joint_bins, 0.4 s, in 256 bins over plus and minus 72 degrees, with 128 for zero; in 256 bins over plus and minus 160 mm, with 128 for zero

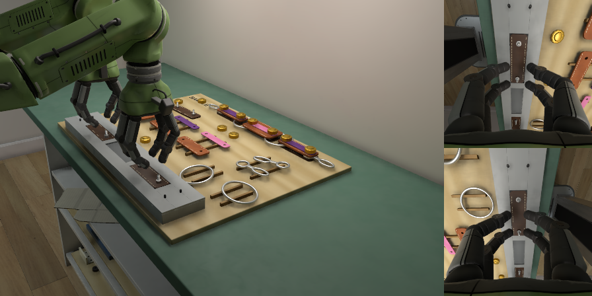R joints -1 -67 86 90 125 141 -54, 314 -195 77, 0 0 -100, -100 -1 0, 19, tips 18 -18 146, 18 18 146, -18 17 146, -18 -17 147. L joints -34 -55 88 78 123 144 -23, 314 42 77, 0 0 -100, 100 0 0, 27, tips 18 22 146, 18 -22 146, -18 -22 147, -18 21 147. Torso joints 686. Base. Camera -8 -856 442, 54 72 -43, 81 -59 2

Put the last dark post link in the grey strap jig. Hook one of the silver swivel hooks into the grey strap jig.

131 146 134 105 126 130 121 22 128 130 127 128 124 126 128 124 126 128 133 126 142 149 129 106 128 127 117 56 128 128 128 128 128 128 128 128 128 128 128 128 128 128 128 128
